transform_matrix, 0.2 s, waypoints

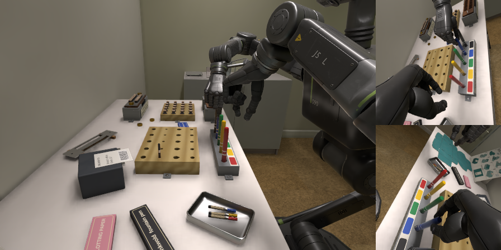R 412 -106 142, 0 0 -100, 19 98 0, 2, tips 15 35 124, 16 59 126, 7 44 66, -9 40 58, -21 40 53. L 388 133 223, 0 0 -100, -58 81 0, 6, tips 15 -32 125, 15 -61 125, 7 -44 75, -9 -41 66, -21 -39 60. Base. Camera 522 641 402, 1 -92 -39, -100 -1 1
right matrix: -0.981 0.193 0.002 0.412 0.193 0.981 -0.004 -0.106 -0.003 -0.003 -1.000 0.142; gripper: 0.002; thumb: 0.015 0.035 0.124; index: 0.016 0.059 0.126; middle: 0.007 0.044 0.066; ring: -0.009 0.040 0.058; little: -0.021 0.040 0.053
left matrix: -0.815 -0.580 0.001 0.388 -0.580 0.815 0.001 0.133 -0.001 0.001 -1.000 0.223; gripper: 0.006; thumb: 0.015 -0.032 0.125; index: 0.015 -0.061 0.125; middle: 0.007 -0.044 0.075; ring: -0.009 -0.041 0.066; little: -0.021 -0.039 0.060
base: 0.000 0.000 0.000

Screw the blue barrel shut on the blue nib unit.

right matrix: -0.861 0.509 0.000 0.412 0.509 0.861 -0.004 -0.105 -0.002 -0.004 -1.000 0.142; gripper: 0.001; thumb: 0.016 0.044 0.122; index: 0.017 0.050 0.123; middle: 0.007 0.044 0.064; ring: -0.010 0.041 0.057; little: -0.021 0.041 0.052
left matrix: -0.814 -0.580 0.001 0.388 -0.580 0.814 0.001 0.133 -0.001 0.000 -1.000 0.223; thumb: 0.015 -0.032 0.124; index: 0.015 -0.062 0.125; middle: 0.006 -0.044 0.074
